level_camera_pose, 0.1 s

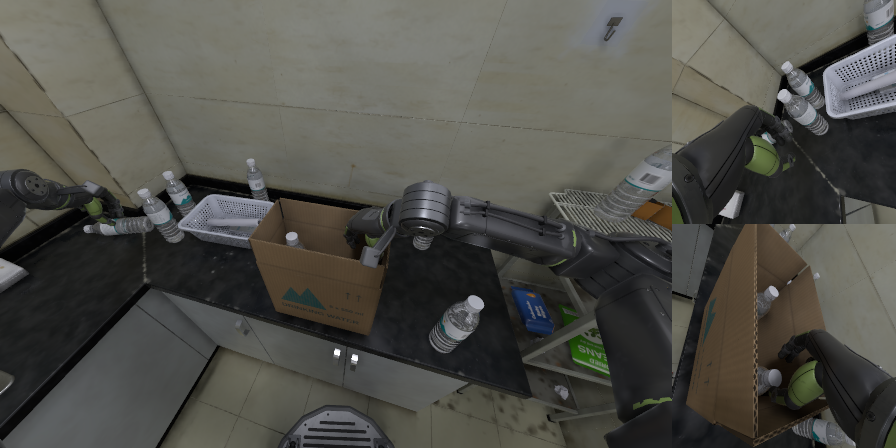R 69 404 336, 12 98 12, -70 0 71, 48, tips 15 15 124, 24 77 126, 7 78 125, -10 40 66, -22 39 60. L -631 429 470, -8 99 8, 23 10 -97, 17, tips 15 -31 124, 23 -62 126, 7 -63 126, -10 -40 66, -21 -39 60. Base. Head 2 44. Camera 1439, 0 69 72, 100 0 0
R517601334512598512430500571048t500500500i500500500m500500500r500500500l500500500 L342607367492599508523510403017t500500500i500500500m500500500r500500500l500500500 B500500500 E500500

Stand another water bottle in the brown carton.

R517599334m500501500r500500499l500500499 L342607367492599508523510403016r500500499
